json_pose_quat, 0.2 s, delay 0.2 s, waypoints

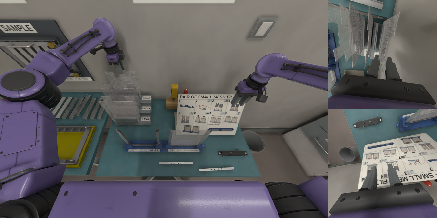R 470 -375 1012, 0 0 -100, 0 100 0, 31. L 679 251 1057, 14 0 -99, 99 0 14, 22. Base. Head 0 55. Camera 122 0 1449, 57 0 -82, 0 -100 0
{"right": {"position": [0.470, -0.375, 1.012], "rotation": [0.001, -0.001, 1.000, -0.002], "gripper": 0.031}, "left": {"position": [0.679, 0.251, 1.057], "rotation": [0.049, 0.707, 0.704, 0.049], "gripper": 0.022}, "base": [0.000, 0.000, 0.000], "head": [0.001, 0.959]}

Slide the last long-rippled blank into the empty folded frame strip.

{"right": {"position": [0.470, -0.375, 1.011], "rotation": [0.002, -0.003, 1.000, 0.001]}, "left": {"position": [0.700, 0.273, 1.009], "rotation": [0.054, 0.706, 0.704, 0.057]}, "head": [-0.016, 0.955]}
